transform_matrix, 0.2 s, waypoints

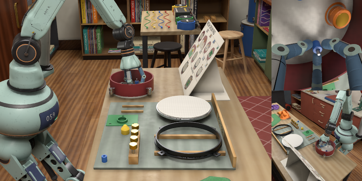R 375 206 884, 23 -10 -97, 87 -42 25, 21, tips 0 -17 146, 16 9 147, -17 10 147. Base. Camera 995 -1306 1538, -35 86 -38, 93 37 -3
matrix: 0.435 0.871 0.230 0.375 0.900 -0.424 -0.095 0.206 0.015 0.249 -0.968 0.884; gripper: 0.021; thumb: 0.000 -0.017 0.146; index: 0.016 0.009 0.147; middle: -0.017 0.010 0.147
base: 0.000 0.000 0.000

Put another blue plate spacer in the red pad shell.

gripper: 0.026; thumb: 0.000 -0.021 0.146; index: 0.018 0.011 0.147; middle: -0.019 0.012 0.147
